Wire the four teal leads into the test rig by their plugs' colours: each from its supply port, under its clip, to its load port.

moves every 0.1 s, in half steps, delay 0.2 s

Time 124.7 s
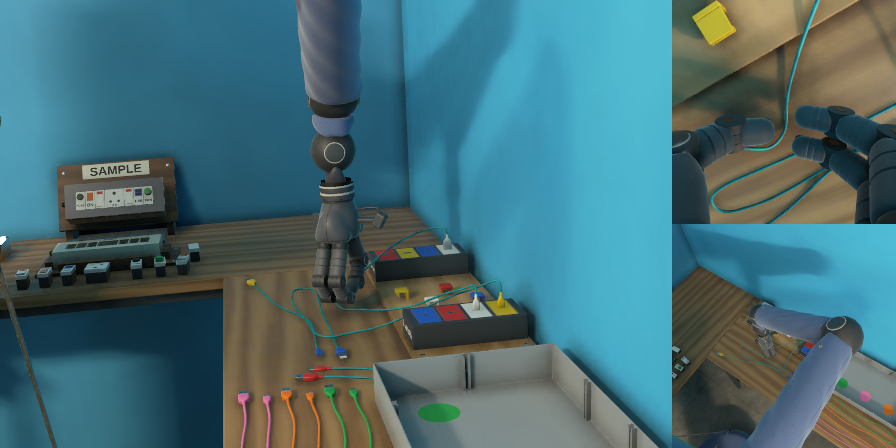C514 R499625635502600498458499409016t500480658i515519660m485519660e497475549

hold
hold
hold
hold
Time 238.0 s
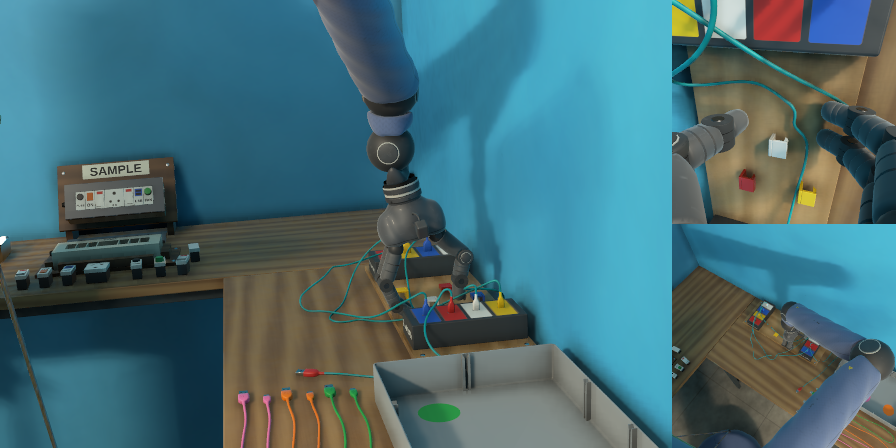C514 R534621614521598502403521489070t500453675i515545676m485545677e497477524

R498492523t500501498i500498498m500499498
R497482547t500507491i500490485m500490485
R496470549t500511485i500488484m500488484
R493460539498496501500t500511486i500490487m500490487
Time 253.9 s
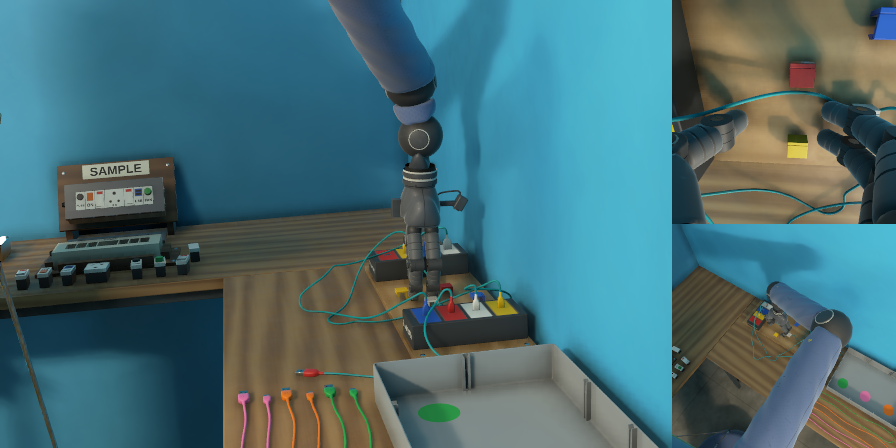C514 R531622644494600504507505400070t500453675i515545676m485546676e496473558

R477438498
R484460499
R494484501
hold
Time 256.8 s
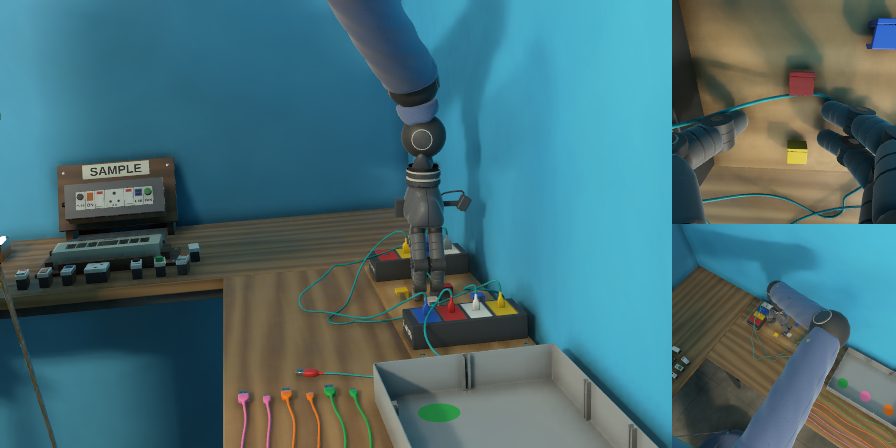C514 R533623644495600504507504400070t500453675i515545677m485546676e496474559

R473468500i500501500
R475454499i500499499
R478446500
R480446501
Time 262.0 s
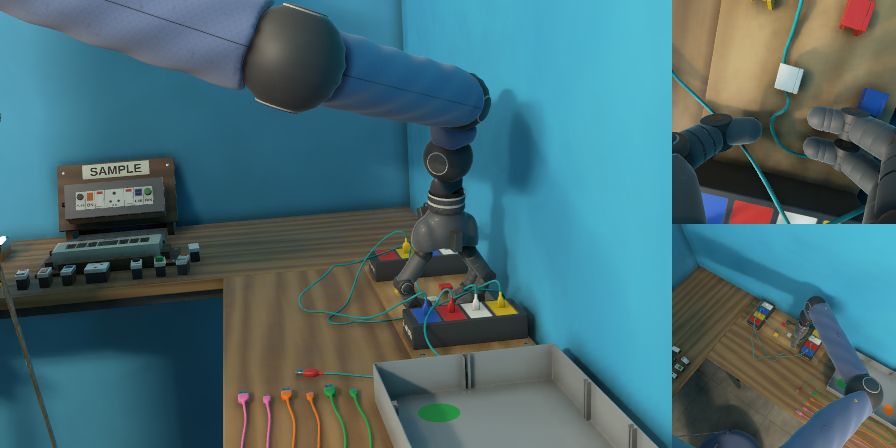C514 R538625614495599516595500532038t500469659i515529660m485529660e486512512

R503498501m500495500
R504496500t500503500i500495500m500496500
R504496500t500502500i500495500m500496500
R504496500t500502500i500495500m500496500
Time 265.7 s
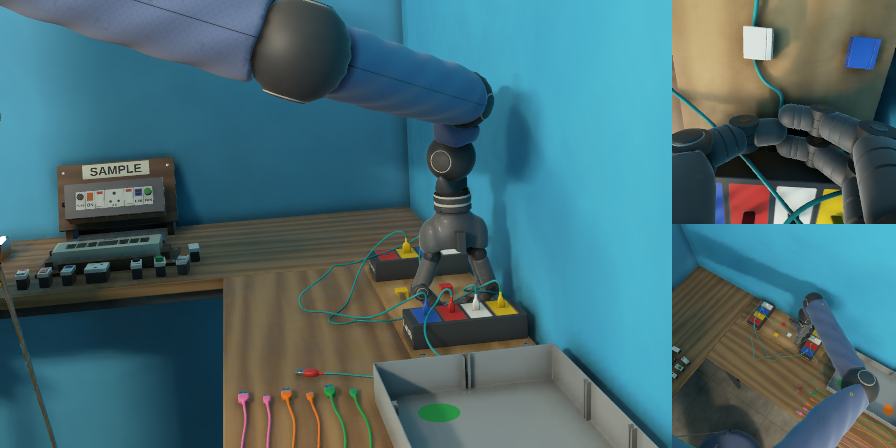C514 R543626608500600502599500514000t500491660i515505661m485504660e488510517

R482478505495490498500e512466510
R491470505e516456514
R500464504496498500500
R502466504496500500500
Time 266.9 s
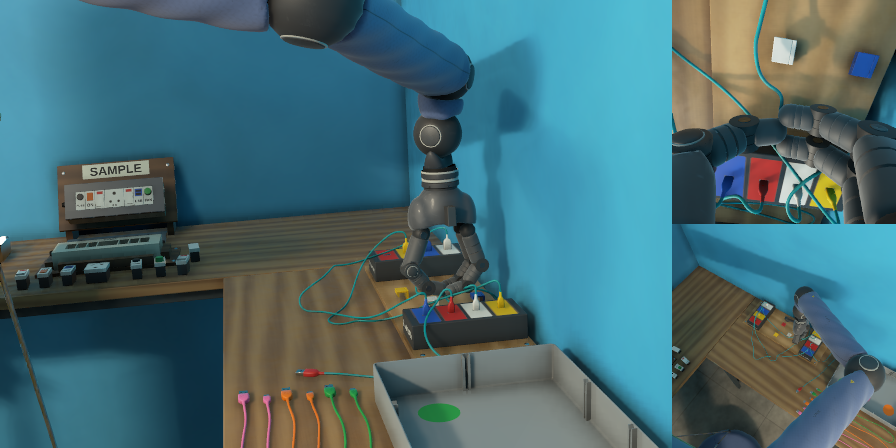C514 R540617609501600496598500522000t500491660i515504661m485504660e493495521

R523468502495500489500
R528460502493502486500e509460518
R527452500493502481500e513442516
R523446497493500481500e510444506
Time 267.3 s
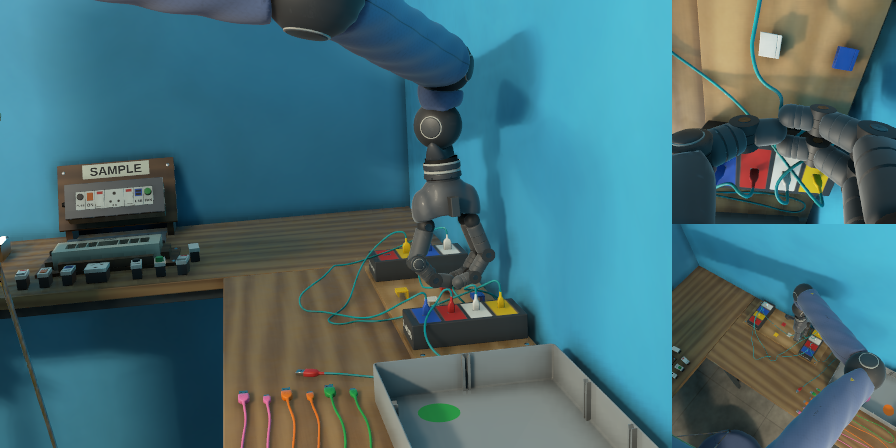C514 R544613609506600493598495521000t500491660i515504661m485504660e494493522

R517446494494498483500
R515444494494498483500
R512446494494498483500
R512450496493498486500e505458509
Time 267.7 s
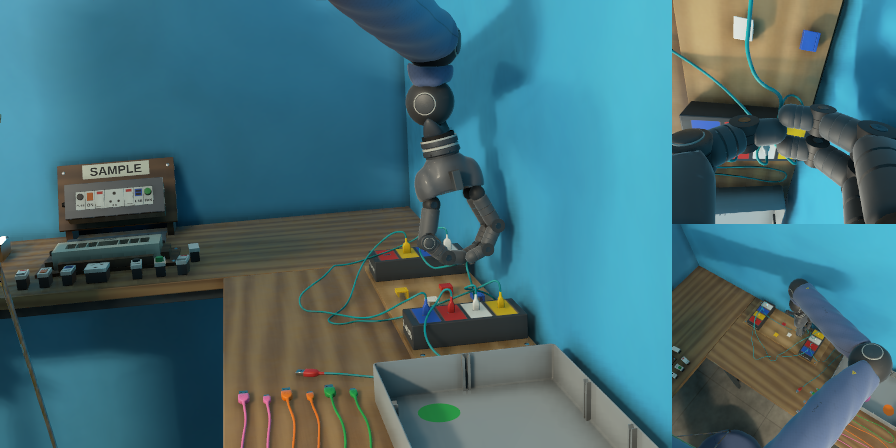C514 R549604608518598489596485522000t500491660i515504661m485504660e496481523

R508462498495498489500e506452515
R504472503496498493500e504464512
R500486500e502486508
R500492500499500498500e501496506
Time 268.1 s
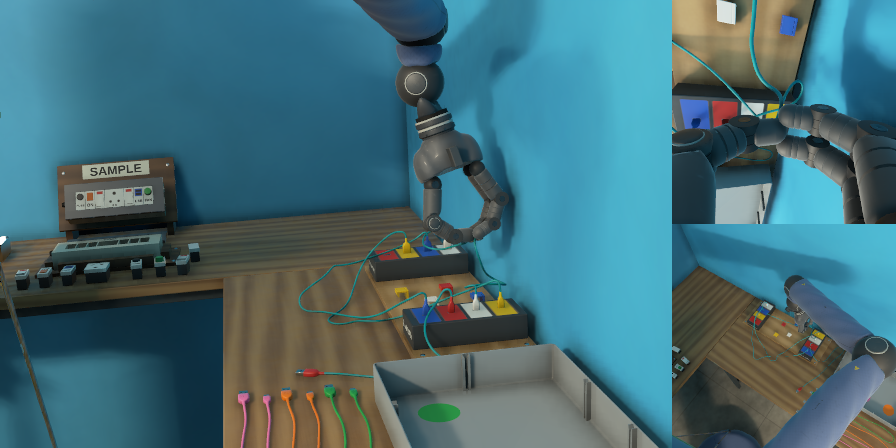C514 R552594607529595485594475525000t500491660i515504661m485504660e497472524

hold
hold
hold
R497496499
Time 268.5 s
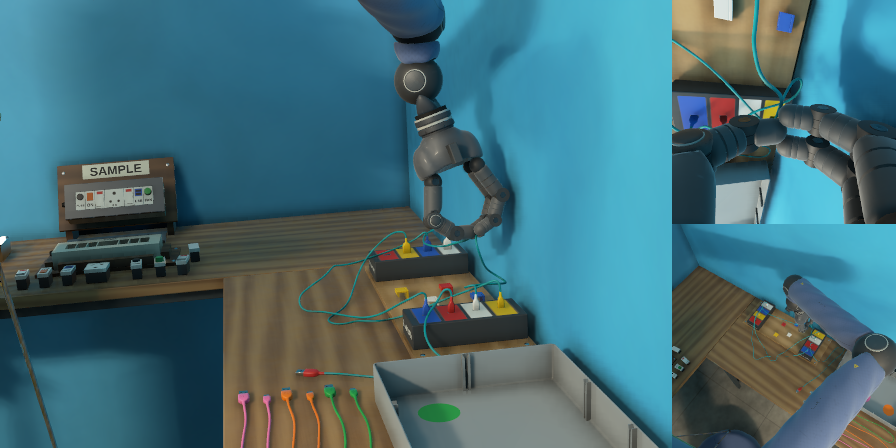C514 R552593606530594485593474525000t500491660i515504661m485504660e497469524

R498496496
R499494494
hold
R498496496
hold
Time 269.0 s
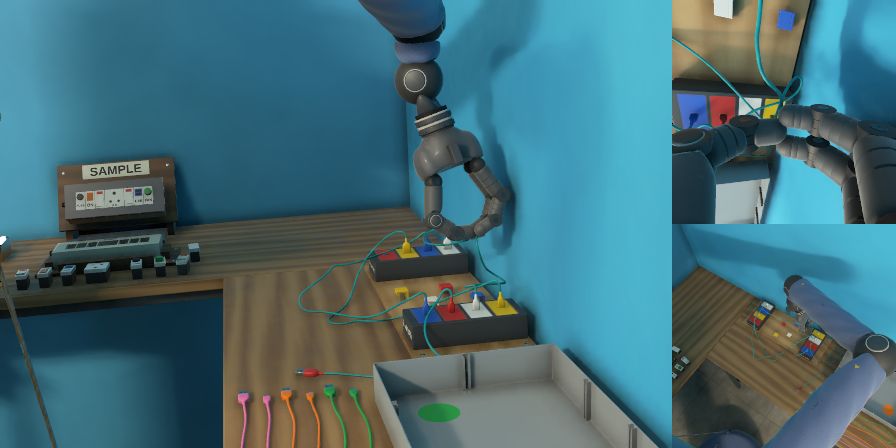C514 R552593606530594485593474525000t500491660i515504661m485504660e497469523

hold
hold
R496508505501500502500
R493522508502500504500
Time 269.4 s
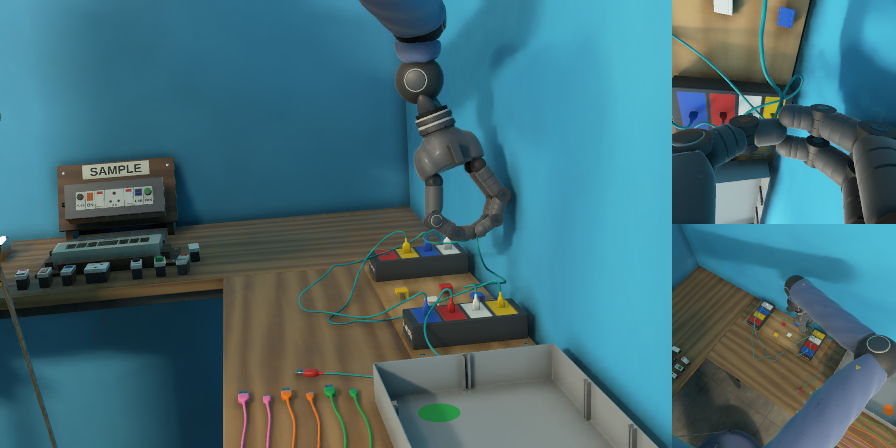C514 R552593605530594485593474525000t500491660i515504661m485504660e497469523

R491538514504502507500
R490550516505502509500
R488556515505502511500e497542513
R480556515506500512500e497540513
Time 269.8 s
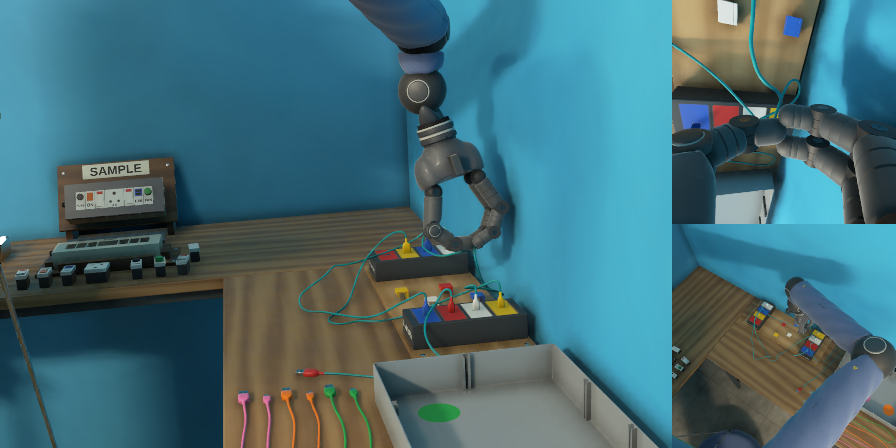C514 R551599607526596486595478523000t500491660i515504661m485504660e497473524

R472548512506500515500e497536513
R462546506503500519500
R457542504504498521500
R456540502504498521500
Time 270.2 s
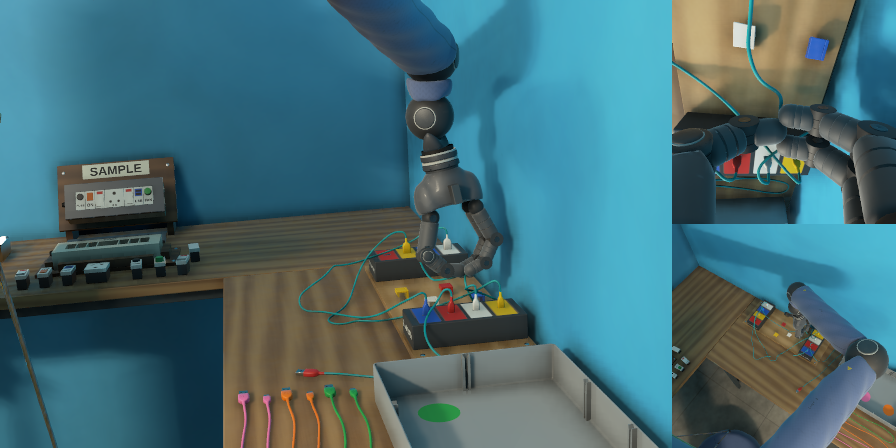C514 R547611609516598490597487522000t500491660i515504661m485504660e496480527

R465544498504498516500
R477548498505500509500
R486540498505500504500
R491522500
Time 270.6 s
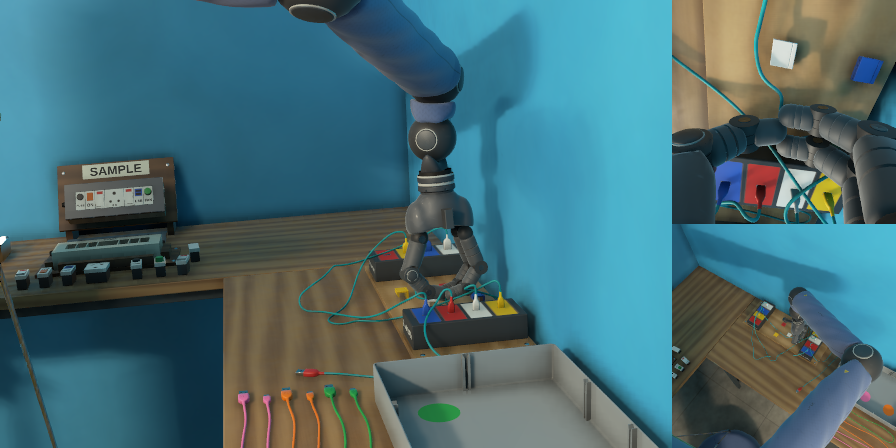C514 R539621610503600492597499523000t500491660i515504661m485504660e495488527

R496508500503500501500
hold
hold
hold
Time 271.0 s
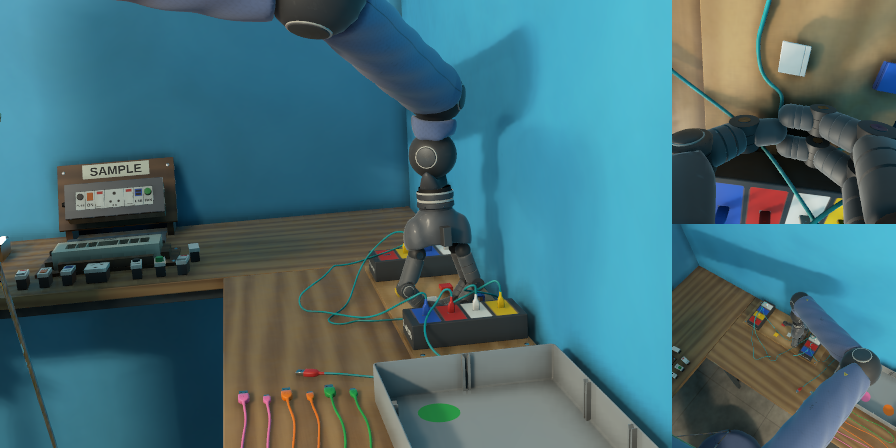C514 R538626609501600494597500523000t500491660i515504661m485504660e494492526

R504498503499500498500e501498511
R510498502500502496500e501496506
R516498501502504495500
R520498499502506495500
R523496502503506492500
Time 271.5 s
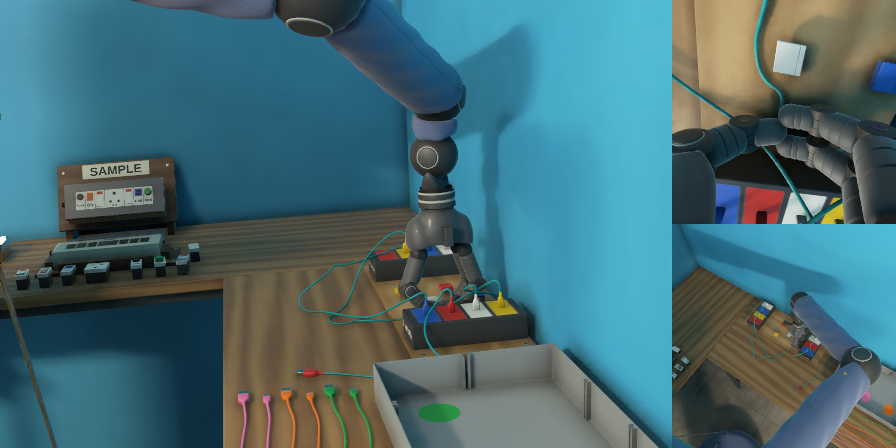C514 R538626610502600494597499523000t500491660i515504661m485504660e495491526

R521496502504504491500
R514496502503502492500
R508496503502500495500
hold
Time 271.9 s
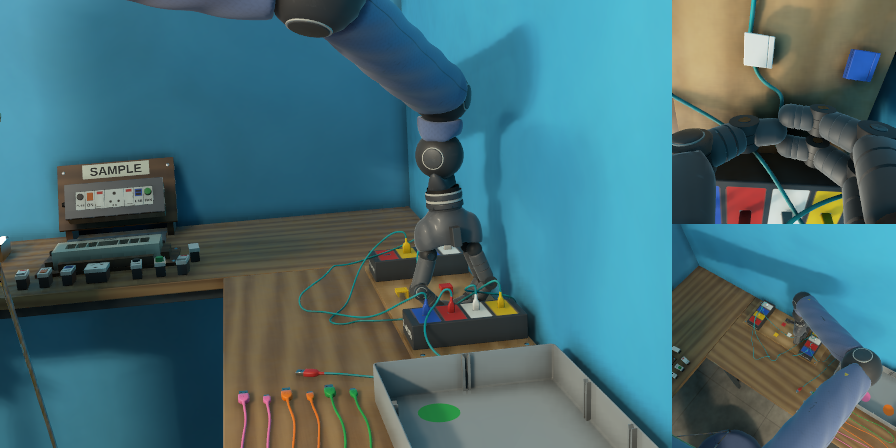C514 R544626610507600497598494519000t500491660i515504661m485504660e494492525

R499498503502500499500
hold
R498496501
hold
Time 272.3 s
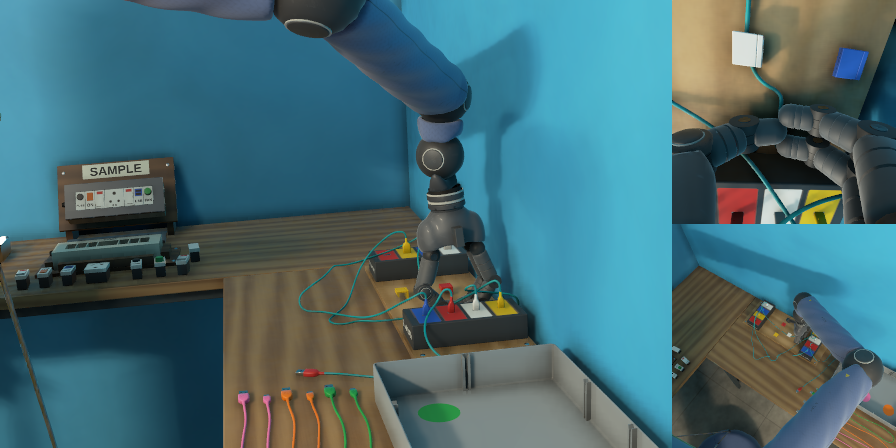C514 R546626610509600498598491519000t500491660i515504661m485504660e494492524

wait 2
Rt500503497i500498498m500499498
Rt500496498i500505499m500506499
Rt500489499i500514499m500514500
Rt500486501i500517500m500515500
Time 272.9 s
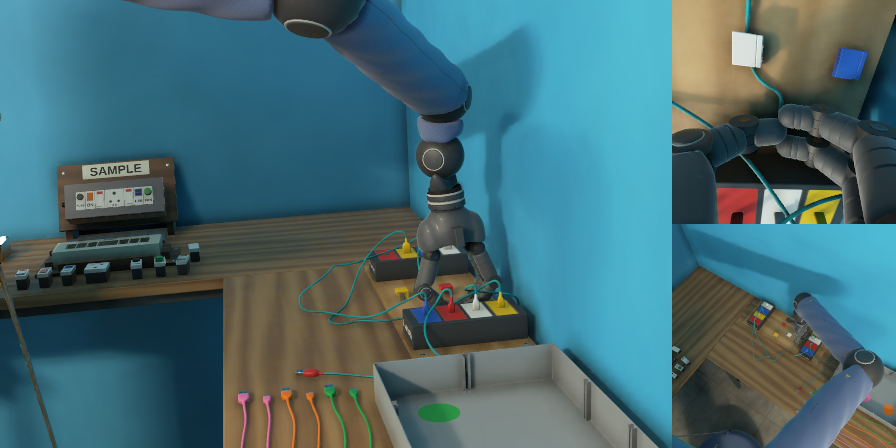C514 R546626610509600498598491519000t500491659i515505660m485504660e494492524

Rt500490501m500512501
Rt500495500
hold
hold
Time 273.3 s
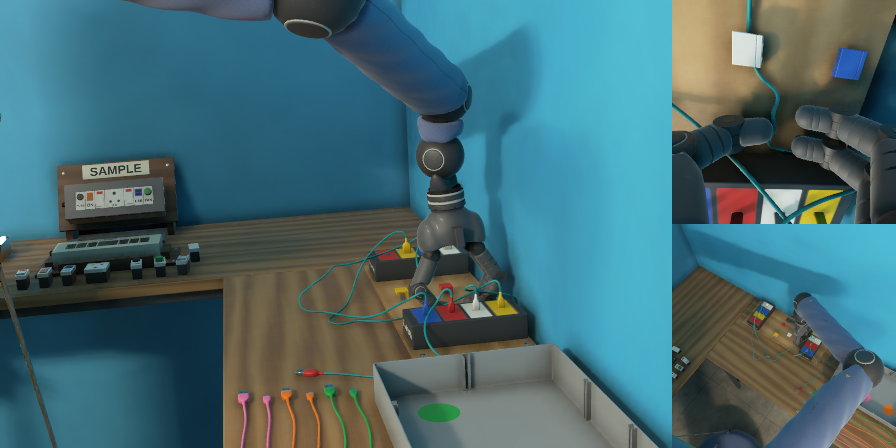C514 R546626610509600498598491519020t500478659i515520660m485519660e494492524

Rm500501500
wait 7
R498492501
R498482501
R496470502
R491460505
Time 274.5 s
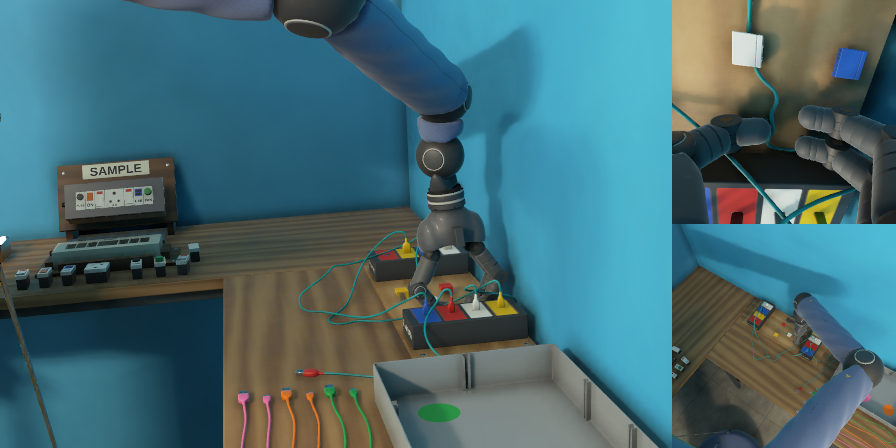C514 R546626610509600498598491519022t500477659i515522660m485521660e494492524

R486450507e504476500
R480442510e505468497
R482452509
R488476504
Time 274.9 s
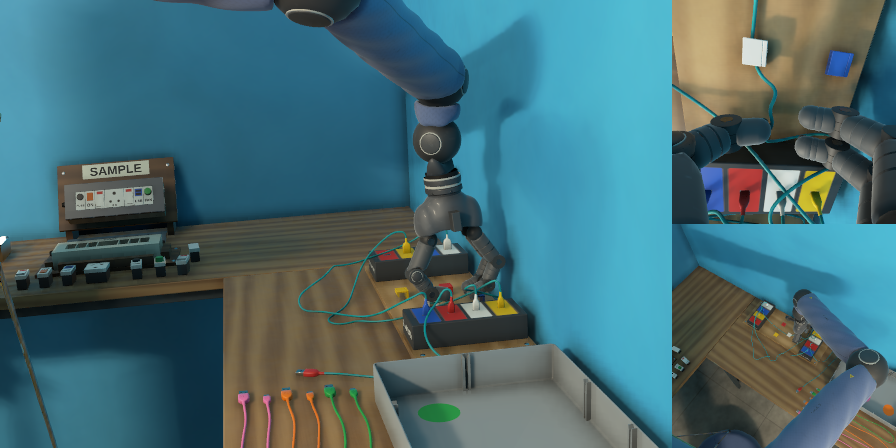C514 R545620610509600498598491519022t500477659i515522660m485521660e495487522

hold
hold
hold
R492486515505502502500
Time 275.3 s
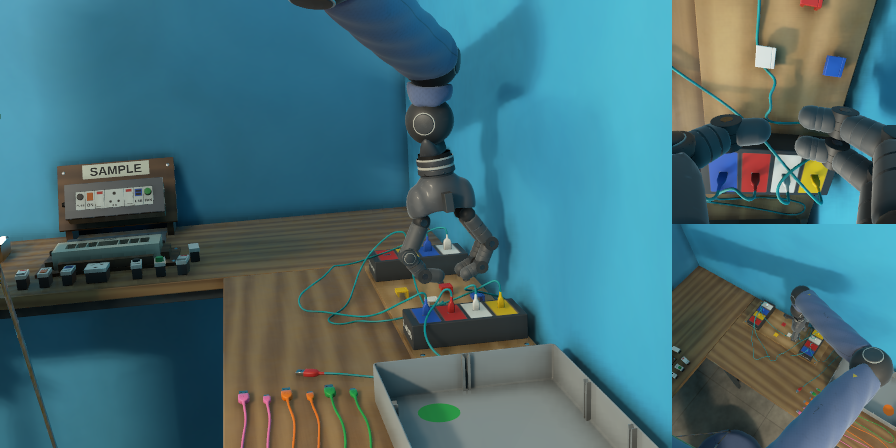C514 R542612611509600498598491519022t500477659i515522660m485521660e495484521

R484478535511502503500
R474484563517504507500
R466496587523506510500e497532517
R464510597524506512500e496538522
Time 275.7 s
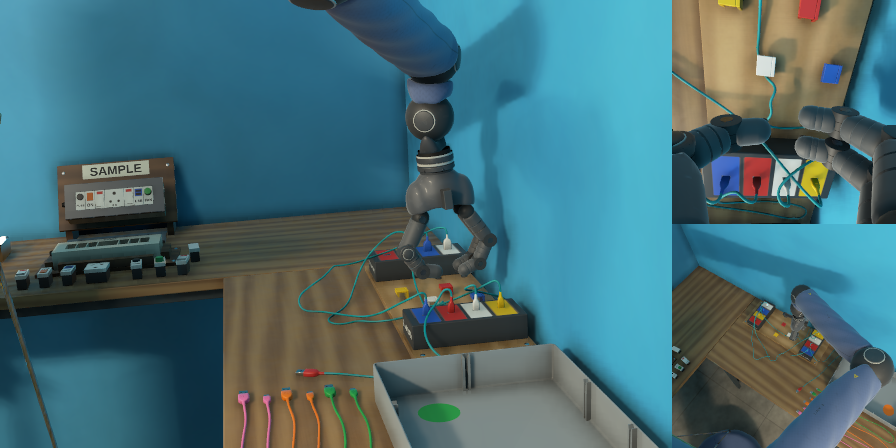C514 R541610615508600502598492517022t500477659i515522660m485521660e495484520

R468516591524504512500e494542519
R474514567521504510500e495540512
R483508540514502506500
R490502521
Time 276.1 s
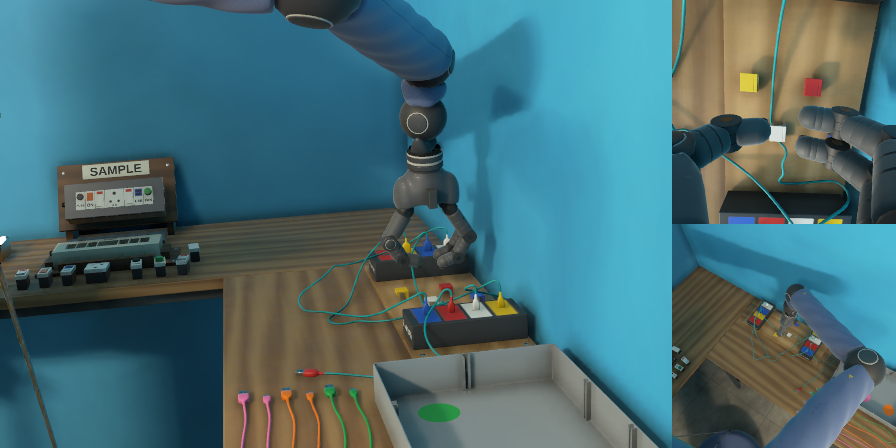C514 R534612634500598517599498513022t500477659i515522660m485521660e494490524

hold
hold
hold
R491512527500502500500
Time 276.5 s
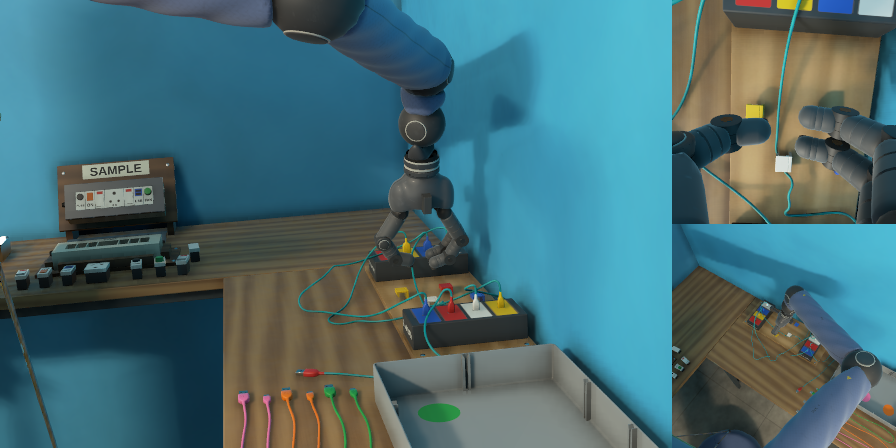C514 R532613639497597523599500512022t500477659i515522660m485521660e494494524

R486526552500504500500
R484536557
R490536541
R492536520e495520525
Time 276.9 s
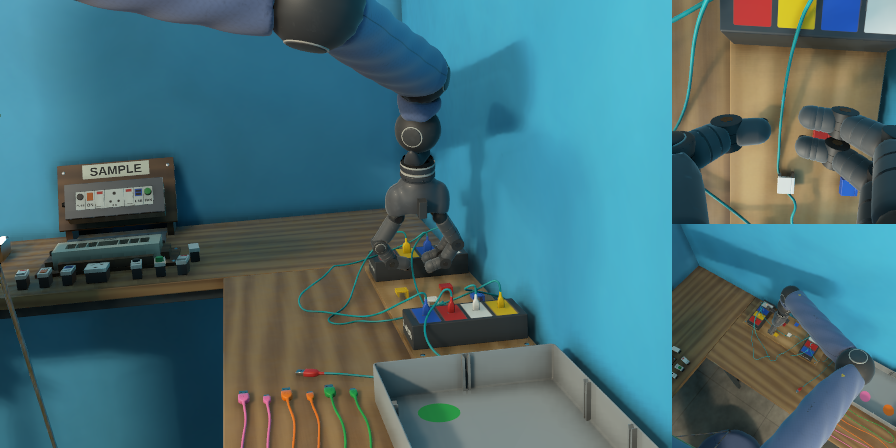C514 R531616645497597524599500511022t500477659i515522660m485521660e494497529

R496530506
R498516501
R498504501t500505500i500496500m500496500
R501496502i500495500m500495500
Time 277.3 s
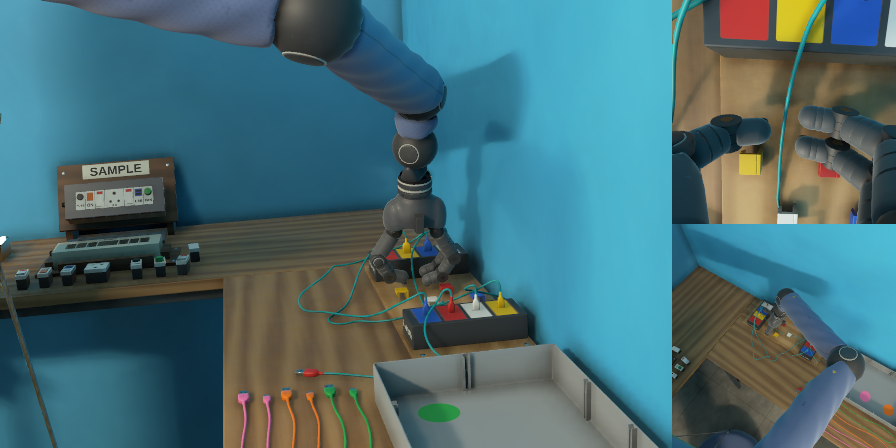C514 R530624650497597523599500510022t500477659i515522660m485521660e493501536

R505496502t500505500i500495500m500495500
R505498502t500503500i500495500m500495500
R507498501t500503500i500495500m500495500
R507496501t500503500i500495500m500495500
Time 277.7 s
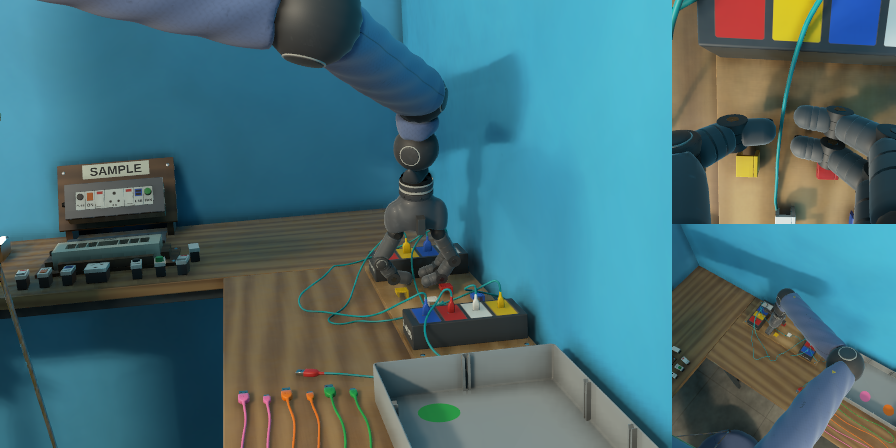C514 R531625650498597524599500510013t500482658i515517660m485517660e493501536

R508496503t500503500i500495500m500495500
R506496504t500504500i500495500m500495500
R506496504t500504500i500495500m500495500
R505496502t500504500i500495500m500495500
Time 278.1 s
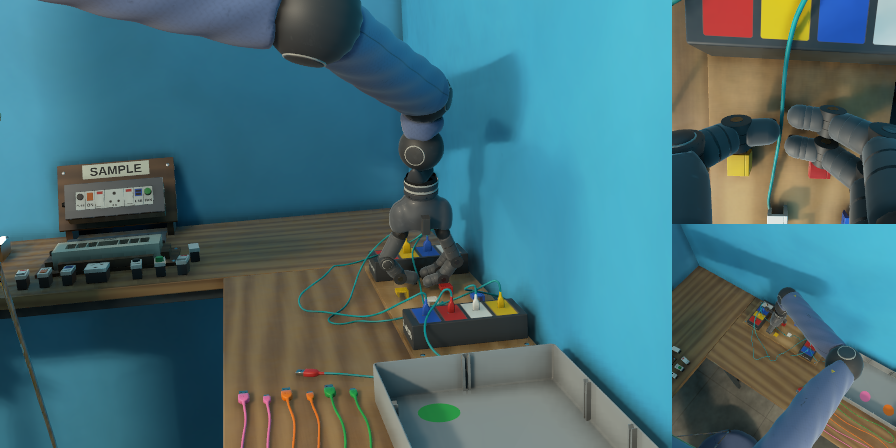C514 R533625650497597524599500510004t500485659i515511660m485511660e493501537

R505498502t500504500i500495500m500495500
R506498504t500505500i500495500m500495500
R506496504t500505499i500495499
Rt500501499i500499499m500499499
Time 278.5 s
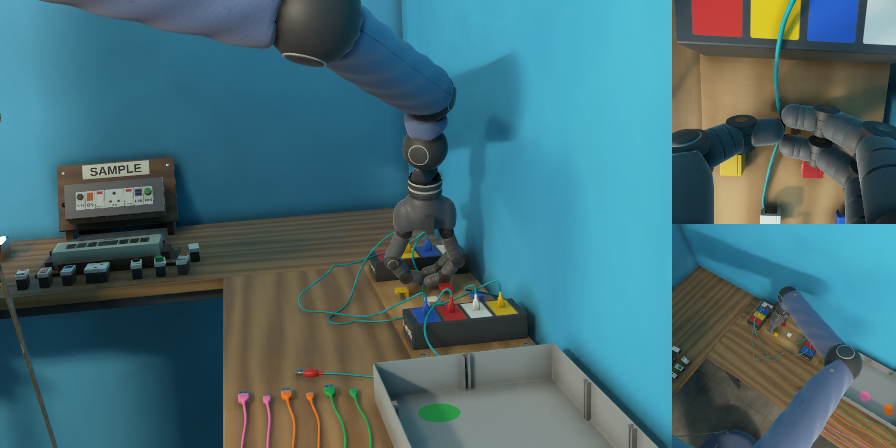C514 R534625650498597524599500510000t500488659i515507661m485507661e493501538

Rt500503497i500497498m500497498
Rt500505496i500496497m500496497
Rt500505497
R498498501i500496498
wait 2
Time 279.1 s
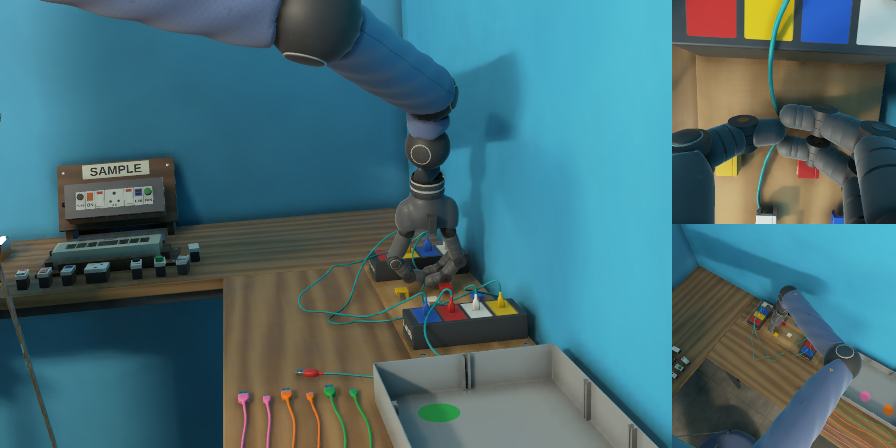C514 R536625651498597524599500510000t500490659i515506661m485504660e493501539

Rt500500498i500501499m500502499
Rt500493499i500509500m500510500
Rt500488500i500515500m500516500
Rt500488500i500515500m500515500
Ri500509500
Rt500497500m500504500
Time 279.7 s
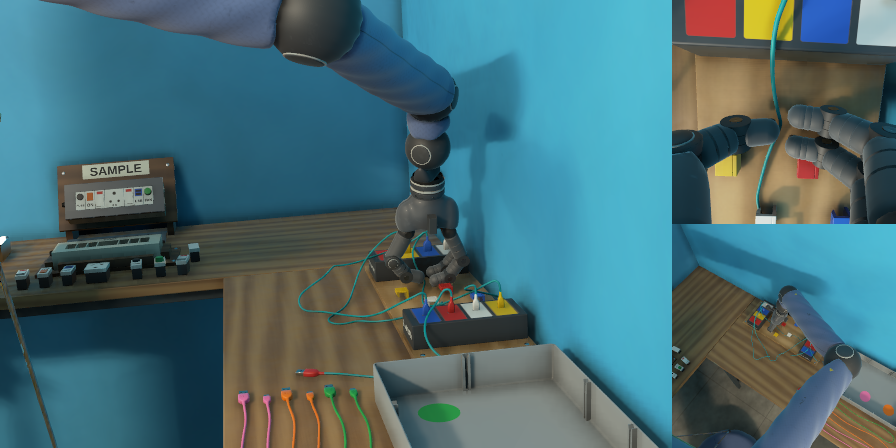C514 R536625651498597524599500510011t500482659i515515660m485515660e493501539

hold
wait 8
R498496501
R498488501
R497476499
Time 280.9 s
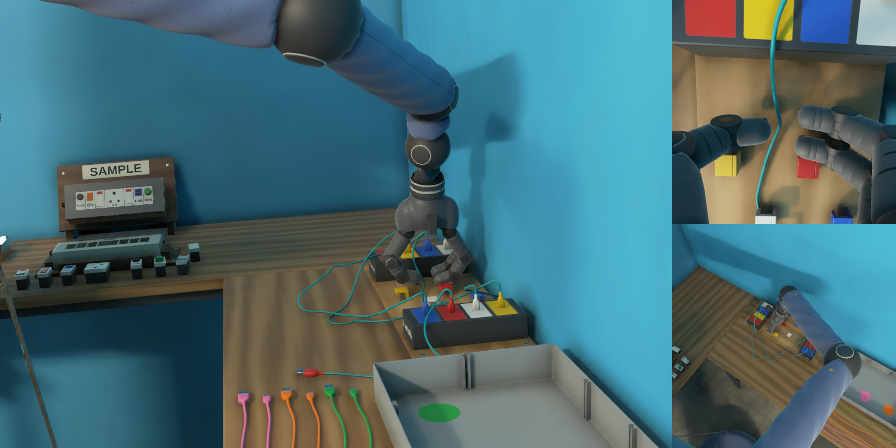C514 R536625651498597524599500510022t500477659i515521660m485521660e493501539

R495462496
R492454488e506474481
R489450474e506470468
R488452463
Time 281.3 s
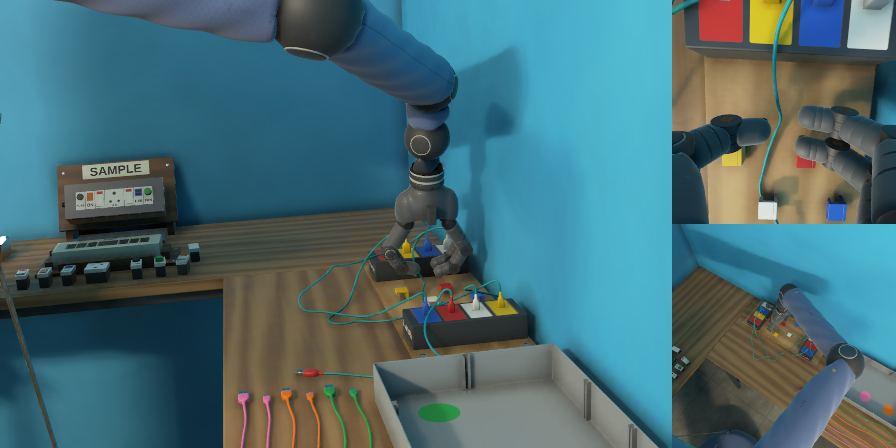C514 R535619650498597524599500510022t500477659i515521660m485521660e493499537

R492466475
hold
R496498502
hold
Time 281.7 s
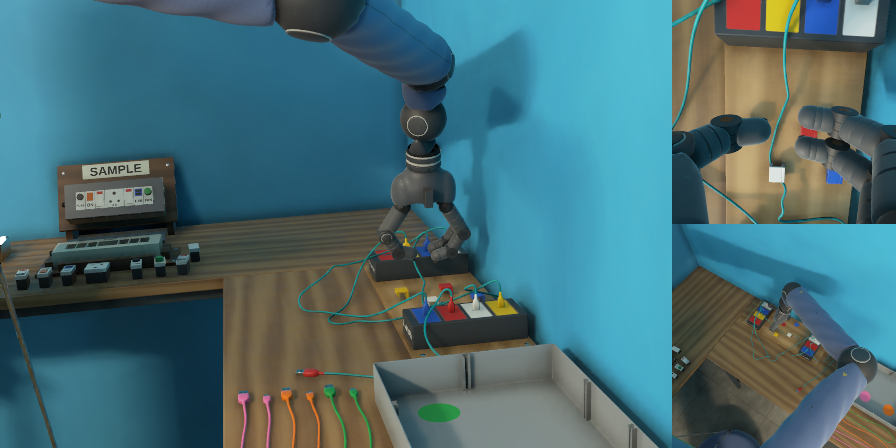C514 R534611644498597524599499510022t500477659i515521660m485521660e494493529

R496496502499498498500t500497500i500503500m500504500
R497492499499480494500t500491501i500509500m500509501
R497488499499458489500
R497482495498428483500t500494500m500506500e509458513
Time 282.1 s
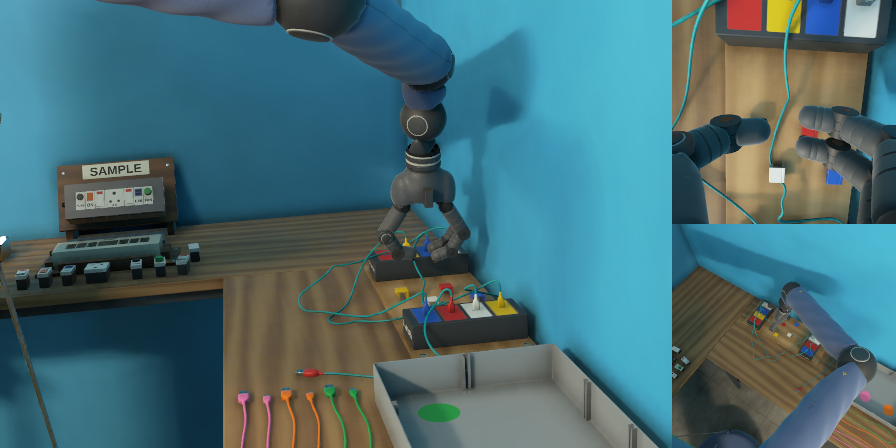C514 R534611644498597523599499512025t500475659i515523660m485523660e494493529

R499478489496404479500e511442517
R501480484495396478500e509440513
R499486480496396479500e507448510
R499488476496396479500e506448508
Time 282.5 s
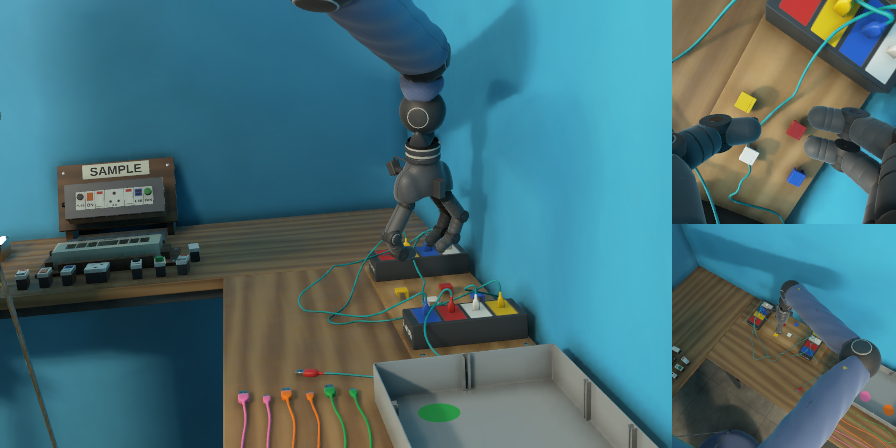C514 R534608642498598521576488564040t500468659i515530660m485530660e496485530

R499490476496394479500e506444515
R499492476497394481500e506444520
R500494478495396482500
R499500476495398482500
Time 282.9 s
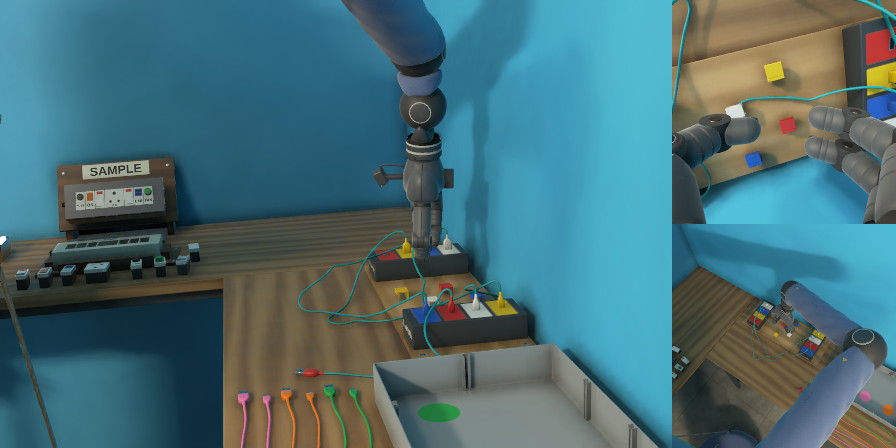C514 R534607637499598518507482598040t500468659i515530660m485530660e497472532

R500496478496396484500e502454521
R499496476496394484500e499448530
R499496476496392484500e499450532
R499498476494390485500e497450533
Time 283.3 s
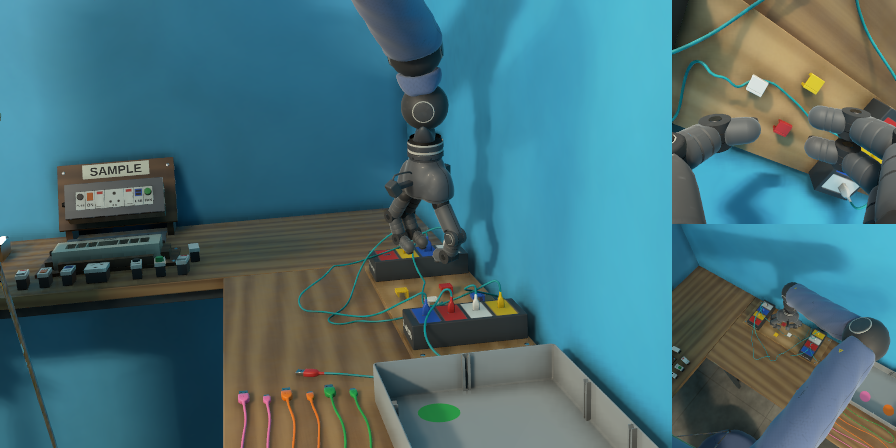C514 R535607632499599515435488575040t500468659i515530660m485530660e498461535

R499498476495388487500e496452540
R499496476495390487500e494452541
R499496476494390488500e493456544
R499498476495394489500e492464547
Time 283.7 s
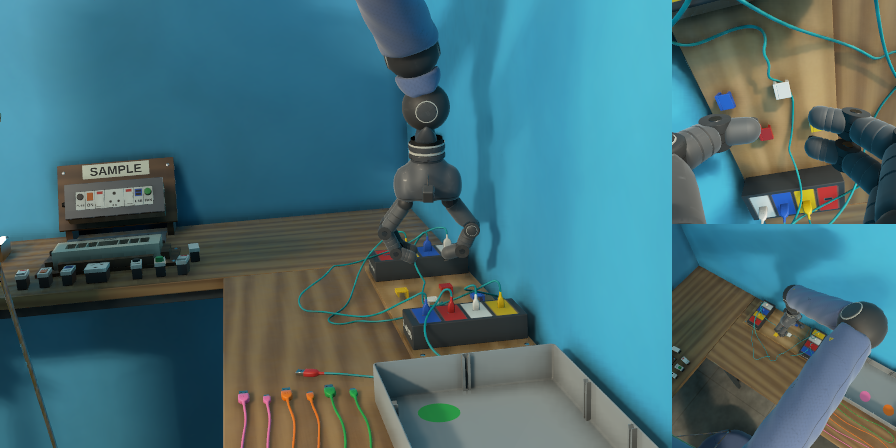C514 R535607626499599511400499504040t500468659i515530660m485530660e497449542

R500498478495402491500e493472535
R500498478496406493500e498494514
R498500479496408493500e502506499
R498500479496408493500e502508495
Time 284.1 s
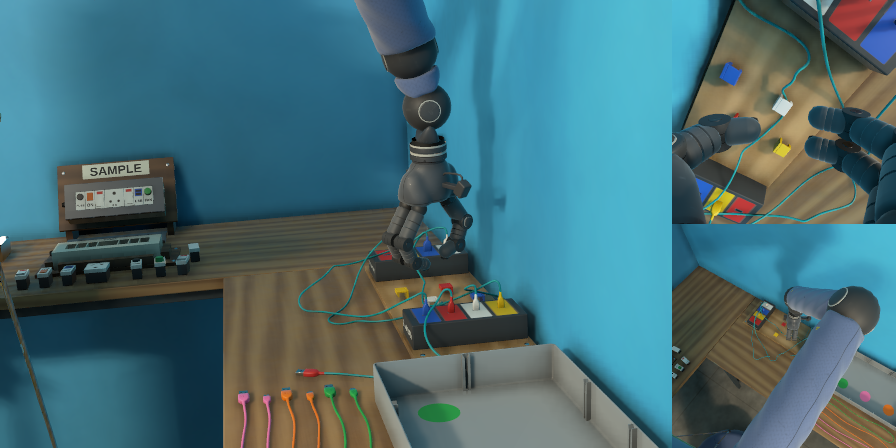C514 R535607621500600508425505435040t500468659i515530660m485530660e495439550

R499500480495408494500e502510495
R499498480495408496500e503512492
R499498480495406496500e502508495
R497500481495406496500e502510495
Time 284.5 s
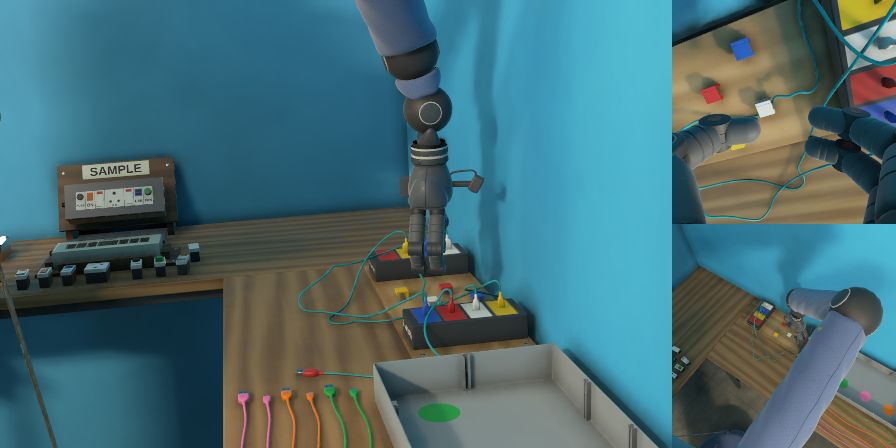C514 R535608616500600505483505402040t500468659i515530660m485530660e495439548

R499498480494408496500e502510495
R499498480495408498500e502510495
R499500480495410498500e502510495
R498500483496426500500e503518485
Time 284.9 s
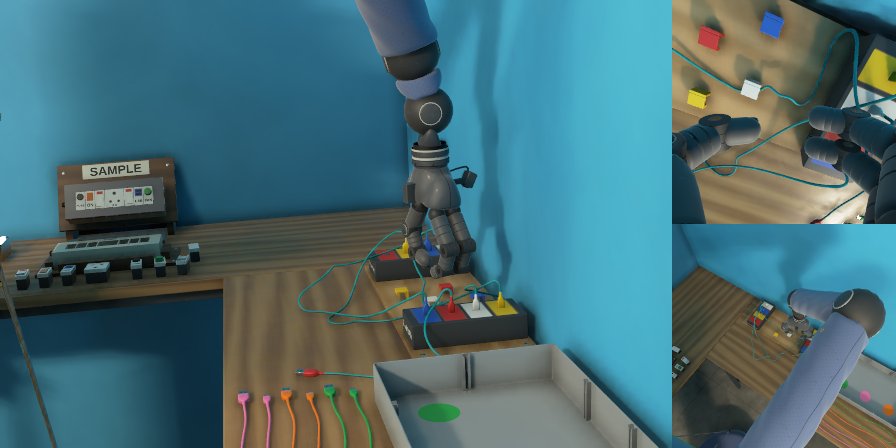C514 R536608611500600502550501413040t500468659i515530660m485530660e496439547

R498498487497448499500e506528477
R499498494497472499500e505528479
R497498499
hold
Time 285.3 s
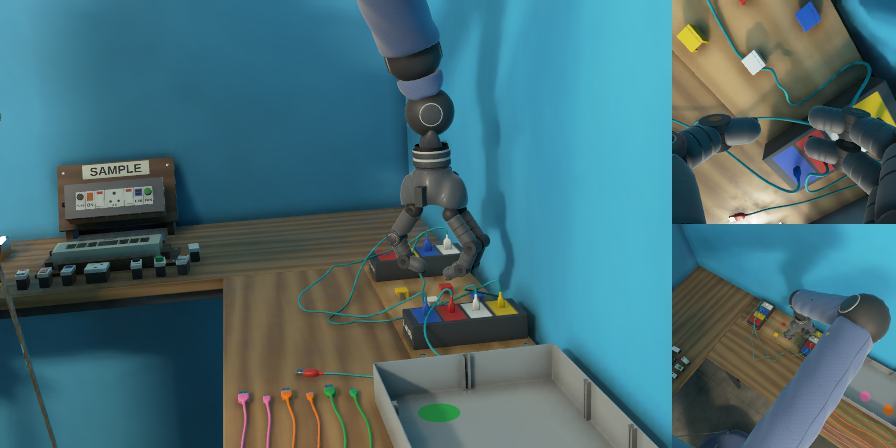C514 R536609608500600500584500446040t500468659i515530660m485530660e496441543

hold
hold
hold
R505522518500486500500t500502500i500499500e505544511
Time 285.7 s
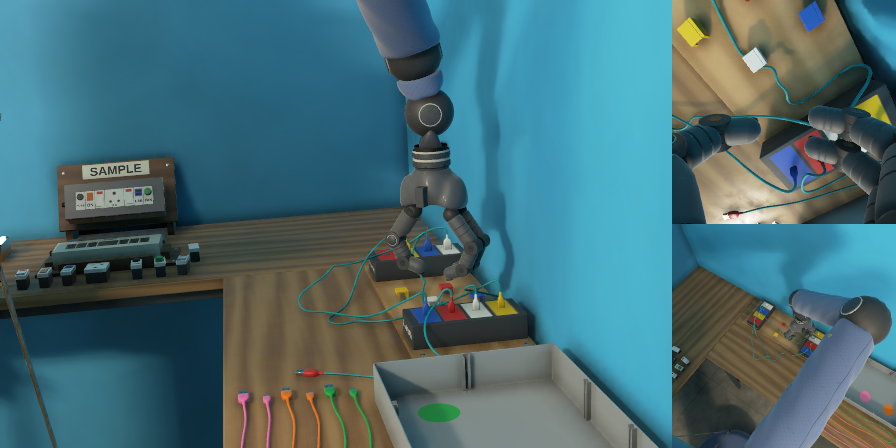C514 R536609608500600499585499448040t500468659i515530660m485530660e496442542

R513546534500472500500t500504499i500498499m500498499e508574516
R511558535500472500500t500504500i500496500m500497500e507584519
R508550525500480500500t500502500i500499500m500499500e505566518
R502542513500490500500t500502499i500498499m500498499
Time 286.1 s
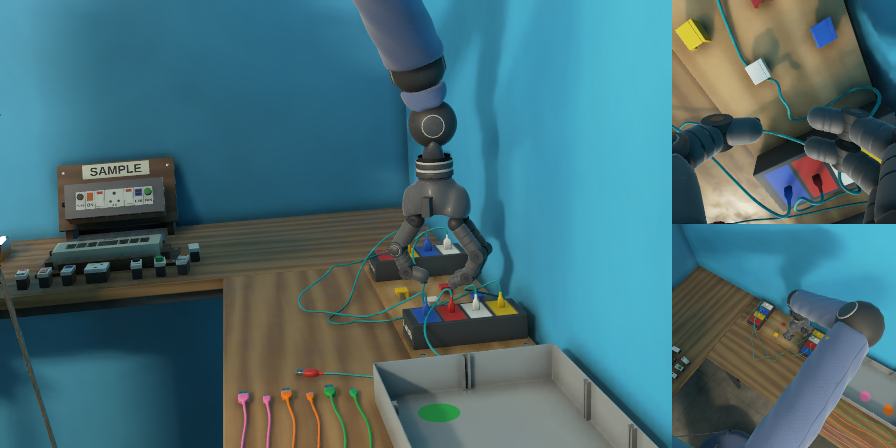C514 R538615612500600500591500459037t500470658i515529660m485530660e497449543

R498530505t500501500i500499500m500498500
R496518500t500500499i500498500m500499500
Rt500501500i500497500m500498500
Rt500499500i500499500m500500501
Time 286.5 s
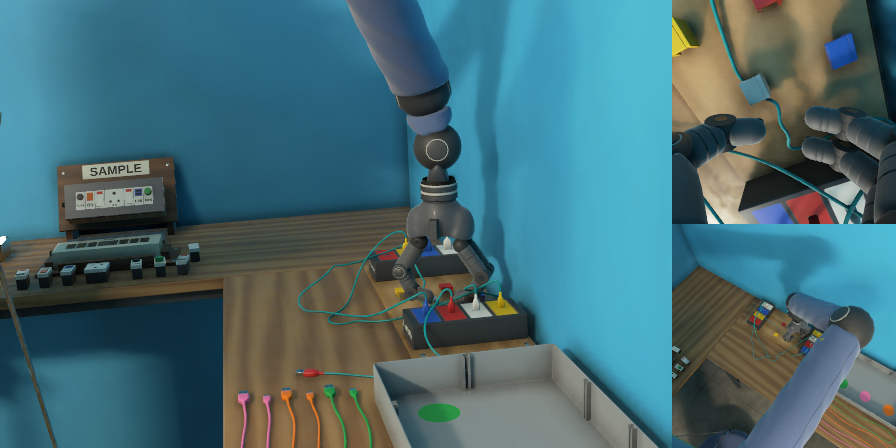C514 R538624614500600499594500465033t500472658i515527660m485527659e498459547

Rt500502500i500499500m500498500
Rt500504500i500495500m500496500
Rm500495500
Rt500504500m500495500
Ri500495500m500495500
